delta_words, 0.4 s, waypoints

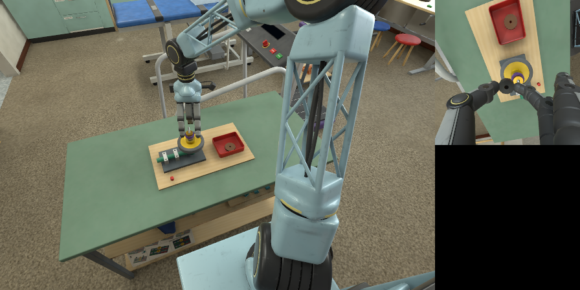R -109 599 660, -1 100 1, 4 1 -100, 27, tips 0 -28 176, 30 105 172, 0 22 178, -30 95 176. Base. Head -20 50. Camera 1629, 0 77 64, 100 0 0

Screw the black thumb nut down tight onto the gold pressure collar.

R left 17 up 11 near 33 ccw 35 close 15t500507498i500504497m500489497r500500500 B500500501 E500500
